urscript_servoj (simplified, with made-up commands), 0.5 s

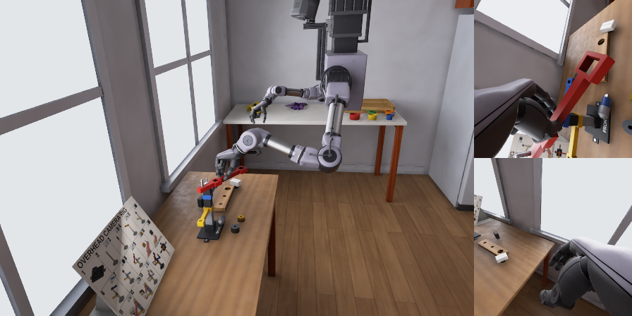R joints -5 56 116 74 -58 18, 459 -352 299, -8 46 -88, 99 17 0, 48, tips 15 16 124, 23 78 126, 5 79 125, -11 40 66, -27 38 59. L joints 1 41 113 36 -64 -29, 512 443 276, 27 35 -90, -80 60 -1, 9, tips 16 -35 123, 22 -60 125, 5 -59 125, -12 -43 55, -28 -41 51. Torso joints 654. Base. Camera 178 1701 897, 19 -90 -38, -98 -19 -5
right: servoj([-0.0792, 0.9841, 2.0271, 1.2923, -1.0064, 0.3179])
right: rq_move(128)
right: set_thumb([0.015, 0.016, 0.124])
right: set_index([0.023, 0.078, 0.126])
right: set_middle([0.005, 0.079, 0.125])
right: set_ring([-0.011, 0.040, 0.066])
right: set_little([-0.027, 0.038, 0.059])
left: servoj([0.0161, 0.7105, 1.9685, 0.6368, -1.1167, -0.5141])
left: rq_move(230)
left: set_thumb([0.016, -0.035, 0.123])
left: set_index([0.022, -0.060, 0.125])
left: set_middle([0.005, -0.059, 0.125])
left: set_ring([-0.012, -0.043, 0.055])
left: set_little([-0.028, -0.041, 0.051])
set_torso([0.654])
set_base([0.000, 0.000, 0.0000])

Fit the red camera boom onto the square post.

right: servoj([-0.0787, 0.9831, 2.0273, 1.2908, -1.0076, 0.3182])
right: set_thumb([0.015, 0.015, 0.124])
right: set_index([0.024, 0.078, 0.126])
left: servoj([0.1160, 0.9039, 1.8565, 1.1580, -1.1002, -0.9651])
left: rq_move(255)
left: set_thumb([0.021, -0.073, 0.103])
left: set_index([0.020, -0.038, 0.115])
left: set_middle([0.005, -0.041, 0.114])
left: set_little([-0.028, -0.041, 0.050])
set_base([0.000, 0.000, -0.0003])
